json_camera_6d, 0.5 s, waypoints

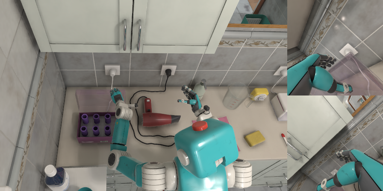R 150 -7 938, -91 -42 4, 35 -71 61, 63, tips 10 -8 81, 14 69 82, 3 70 83, -8 70 80, -19 69 68. L -127 2 1204, -17 -1 98, 31 95 6, 56, tips 10 2 82, 14 -64 83, 3 -64 82, -8 -64 80, -18 -64 70. Camera 1232, 8 -55 -83
{"right": {"position": [0.150, -0.007, 0.938], "rotation": [0.229, -0.568, -0.790, 0.351, -0.709, 0.612], "gripper": 0.063, "thumb": [0.010, -0.008, 0.081], "index": [0.014, 0.069, 0.082], "middle": [0.003, 0.070, 0.083], "ring": [-0.008, 0.070, 0.080], "little": [-0.019, 0.069, 0.068]}, "left": {"position": [-0.127, 0.002, 1.204], "rotation": [0.934, -0.320, 0.161, 0.314, 0.947, 0.062], "gripper": 0.056, "thumb": [0.010, 0.002, 0.082], "index": [0.014, -0.064, 0.083], "middle": [0.003, -0.064, 0.082], "ring": [-0.008, -0.064, 0.080], "little": [-0.018, -0.064, 0.070]}}

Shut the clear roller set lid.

{"right": {"position": [0.150, -0.007, 0.939], "rotation": [0.230, -0.567, -0.791, 0.351, -0.710, 0.611], "gripper": 0.063, "thumb": [0.010, -0.008, 0.081], "index": [0.014, 0.069, 0.082], "middle": [0.003, 0.070, 0.083], "ring": [-0.008, 0.070, 0.080], "little": [-0.019, 0.069, 0.068]}, "left": {"position": [-0.132, -0.017, 1.245], "rotation": [0.968, -0.153, 0.197, 0.143, 0.988, 0.064], "gripper": 0.057, "thumb": [0.010, 0.002, 0.082], "index": [0.014, -0.065, 0.083], "middle": [0.003, -0.063, 0.083], "ring": [-0.008, -0.063, 0.081], "little": [-0.018, -0.064, 0.070]}}
